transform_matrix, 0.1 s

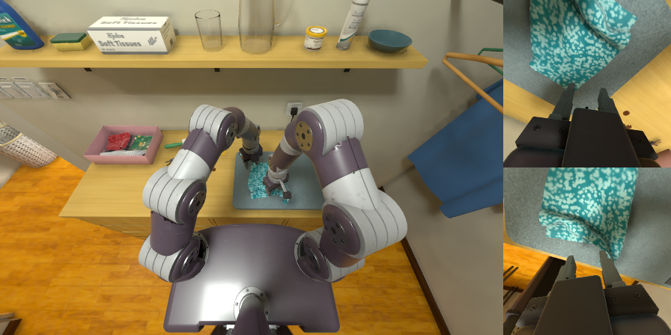R 332 -98 993, 0 -2 -100, 52 -85 2, 46. L 473 2 990, 1 -1 -100, -45 89 -1, 46. Base. Head 0 57. Camera 12 0 1678, 54 0 -84, 0 -100 0
right matrix: 0.855 0.519 0.004 0.332 0.519 -0.855 -0.019 -0.098 -0.006 0.019 -1.000 0.993; gripper: 0.046
left matrix: -0.891 -0.454 0.006 0.473 -0.454 0.891 -0.011 0.002 0.000 -0.013 -1.000 0.990; gripper: 0.046
base: 0.000 0.000 0.000
head: 0.001 1.000

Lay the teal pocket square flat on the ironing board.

right matrix: 0.904 0.427 0.006 0.333 0.427 -0.904 -0.014 -0.079 0.000 0.016 -1.000 0.985
left matrix: -0.949 -0.316 0.006 0.485 -0.316 0.948 -0.022 -0.001 0.001 -0.022 -1.000 0.984
